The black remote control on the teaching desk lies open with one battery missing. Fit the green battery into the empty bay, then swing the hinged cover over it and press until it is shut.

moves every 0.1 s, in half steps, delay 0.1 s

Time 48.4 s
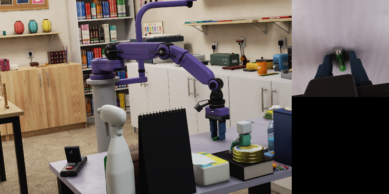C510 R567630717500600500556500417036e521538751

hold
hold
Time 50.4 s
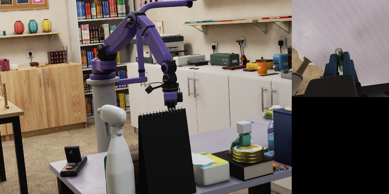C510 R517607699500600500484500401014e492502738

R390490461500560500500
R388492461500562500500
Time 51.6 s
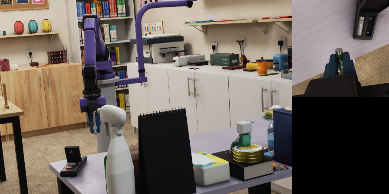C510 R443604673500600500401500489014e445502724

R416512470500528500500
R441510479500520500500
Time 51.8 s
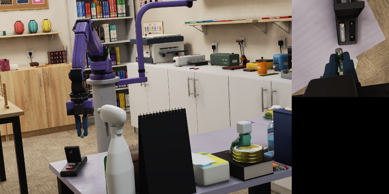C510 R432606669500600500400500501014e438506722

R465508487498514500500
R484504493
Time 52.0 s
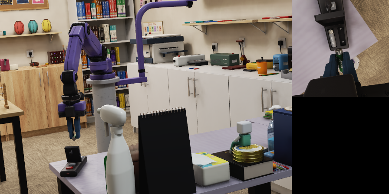C510 R426607667500600500400500508014e434509721

hold
hold
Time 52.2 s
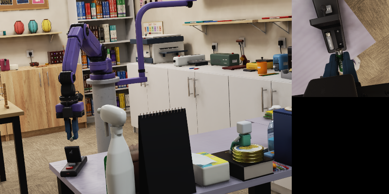C510 R425607667500600500401500510014e433510720

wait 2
R501510496
R500522492
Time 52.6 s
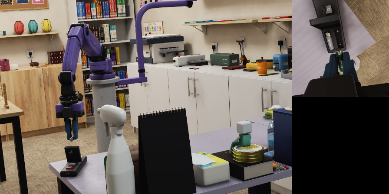C510 R425608666500600500400500510014e433510720

R497540486
R496554482500498500500
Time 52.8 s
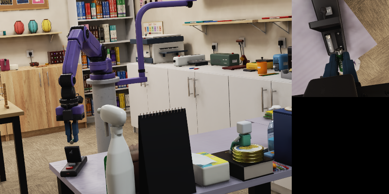C510 R425611665500600500400500510014e433513720

R499558486
R500550492
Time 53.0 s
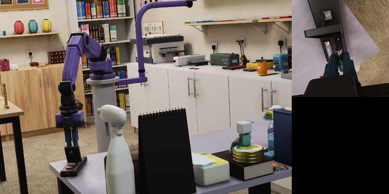C510 R425617663500600500400500509014e432519718

R499536496
R500522498
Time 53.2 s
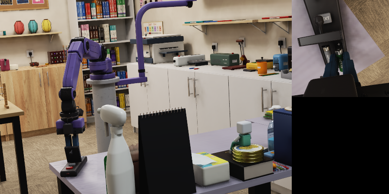C510 R425622663500600500400500509014e432524717

R500514498
R500512498500500500510
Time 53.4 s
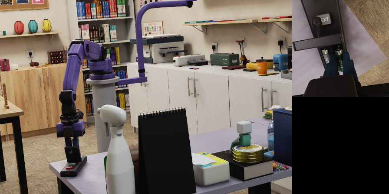C510 R425625663500600500400500509014e432527716

R500508500500500500503
hold
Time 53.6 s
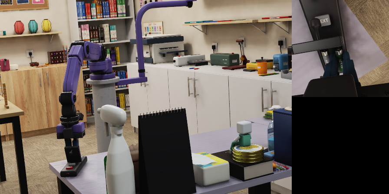C510 R425626662500600500400500509014e432528716

hold
hold
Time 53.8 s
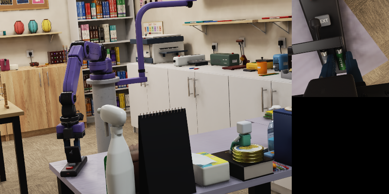C510 R425626662500600500400500509024e432528716

hold
hold
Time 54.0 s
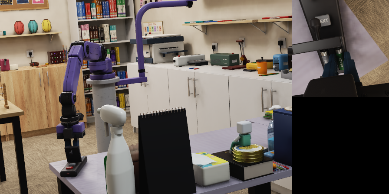C510 R425626662500600500400500509017e432528716

hold
R500488500
R500470500498500500500
R502442498494500501500
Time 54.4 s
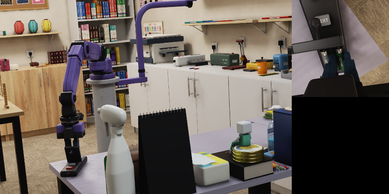C510 R425625662500600500400500509017e432527716

R504422491492500500505
R508418478488500500500
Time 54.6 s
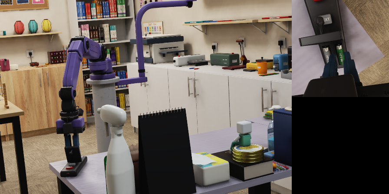C510 R425619662500600498400500509017e432521717

R507430462486500501507
R504454440486500503500
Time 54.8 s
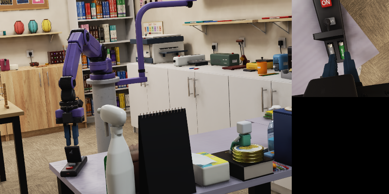C510 R426610660500600493400500509017e433514719

R501478424488500502500
R502508428490500500500
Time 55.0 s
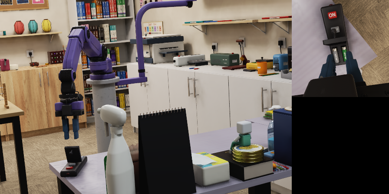C510 R426604654499599488400500509024e434514719

R501534443490500500500
R500544461
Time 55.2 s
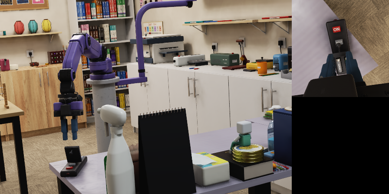C510 R426604645498599484400500509024e434523717

R498538482
R499526494
